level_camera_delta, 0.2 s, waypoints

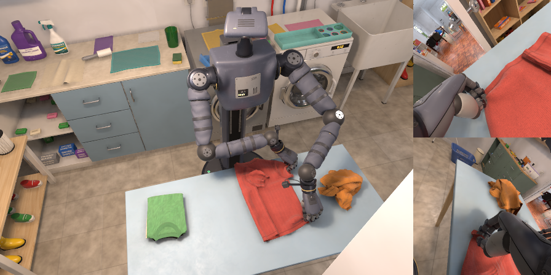R 349 1221 860, 1 100 0, 95 -1 -31, 0, tips 17 46 121, 22 59 126, 4 56 125, -13 53 122, -28 55 110. L 375 1221 571, 0 100 -1, -22 1 98, 0, tips 16 -48 120, 20 -60 126, 5 -51 122, -13 -52 122, -28 -54 110. Base. Camera 1237, -5 75 66, 100 6 0

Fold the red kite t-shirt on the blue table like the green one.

R499500500500500501500t502520490i498482493m501492497r500499500l500500500 L500500500500500499500t502481490i499519493m500502499r500500500l500501500
